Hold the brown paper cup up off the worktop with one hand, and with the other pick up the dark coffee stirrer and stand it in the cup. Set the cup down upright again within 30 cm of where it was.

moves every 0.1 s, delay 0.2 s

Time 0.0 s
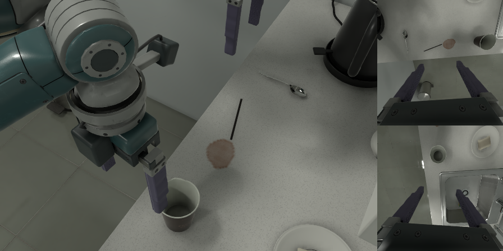C553 R487611307503600500576498435080e435569290 L527614380500600499448499414080e517570433

hold
R500504501501501499500 L501504502499502499500
R500509502502502496500 L502509504497504498500
R499517505505504493500e484510491 L503517508494507496500e495507525
R498524507507506491500e477514488 L504524510491510494500e491509534
R497530509508508489500 L505529513489513493500
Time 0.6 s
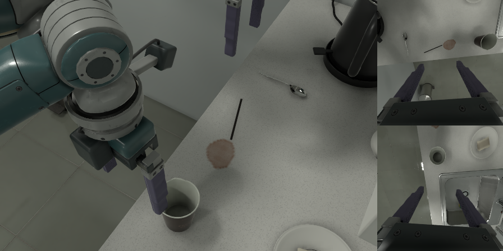C553 R487615308508600503574496433080e432571289 L528617381503600495444497417080e516571437

R498533510509509487500 L505532514488515493500
R498534510510509486500 L505533514488515492500
R498534510510509487500 L505532514488515492500
R497534510510509487500 L505532514488515492500
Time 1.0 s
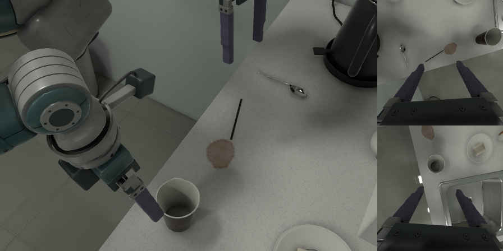C553 R486627312526596512565492424080e420579285 L530629387510597478429491430080e511576454

R498534510510509486500 L505532515487514492460
R498533509510509486500 L504531514487514492460
R498533509509509486500 L504531514487515491460
R498532509509510486500 L504530513488515491500
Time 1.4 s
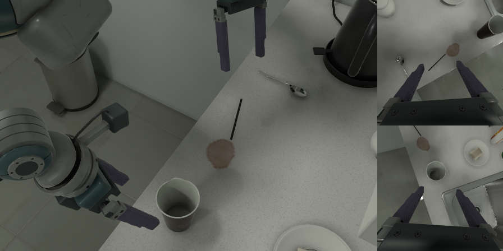C553 R485641316545587520553492416080e406587285 L532642392513590459415488448080e502577467

R498533509510510486500 L504531514488515492460
R497531508509509487500 L504529514488514492500
R498527507508507488500 L505526513489512492500
R498524506507507489500 L504524512490512492500
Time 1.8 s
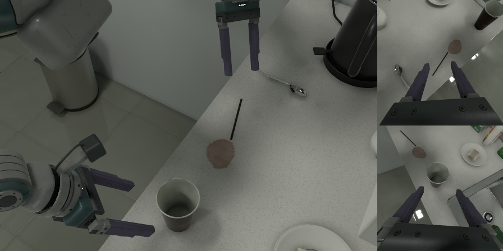C553 R484654319563574522540494409080e396594287 L533654398511581442406490468043e497578471

R499524506507507490500 L504523511491512493500
R498523507507506490500 L503523511491512493500
R498521506507506491500 L502521510491510493500e497526494
R498517504505505492500 L501516507492508494500e496524494
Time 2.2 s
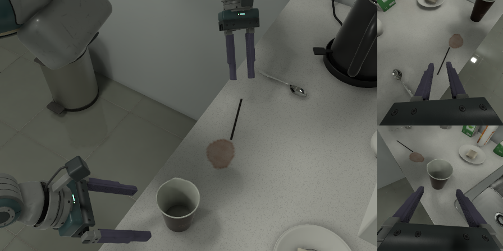C553 R484664322575562523531498405080e391602293 L535664403508571430401495484030e497585469

R499511502503503495500 L501510505495505496500
R499505500 L501504502498503498500
hold
hold
